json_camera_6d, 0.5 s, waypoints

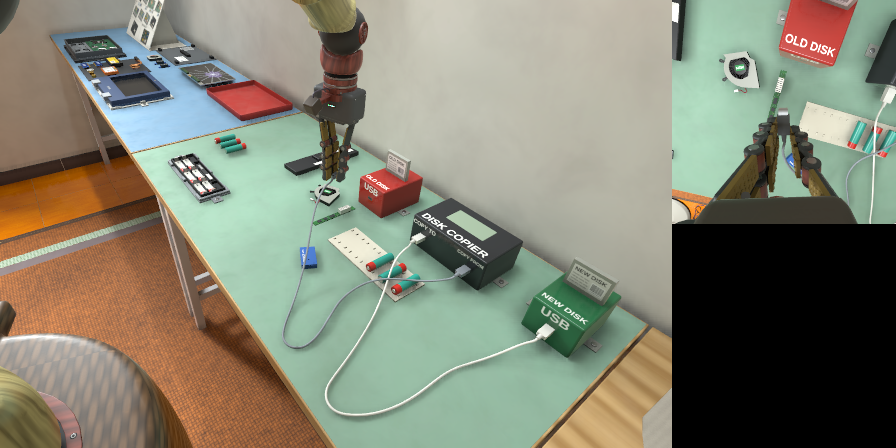R 0 -114 865, -4 80 60, 82 37 -43, 15. Base. Camera 578, 3 -79 -61
{"arm": {"position": [0.000, -0.114, 0.865], "rotation": [0.571, -0.473, 0.671, 0.820, 0.373, -0.434], "gripper": 0.015}, "base": [0.000, 0.000, 0.000]}

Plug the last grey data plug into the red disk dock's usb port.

{"arm": {"position": [0.041, -0.060, 0.939], "rotation": [0.790, -0.343, 0.508, 0.612, 0.499, -0.614], "gripper": 0.008}, "base": [0.000, 0.000, 0.000]}
